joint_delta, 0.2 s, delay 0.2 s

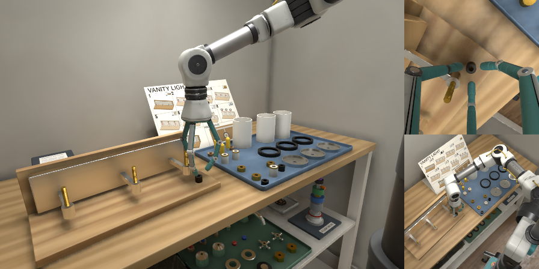R joints 77 35 -106 88 -101 67 61, 496 -112 63, 0 0 -100, -100 8 0, 36, tips 0 -25 200, 22 12 199, -21 12 199. Torso joints 516. Base. Camera 36 349 369, 66 -69 -30, -73 -68 -3

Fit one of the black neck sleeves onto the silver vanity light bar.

R472485495468486477493500t500500500i500500500m500500500 B500500500
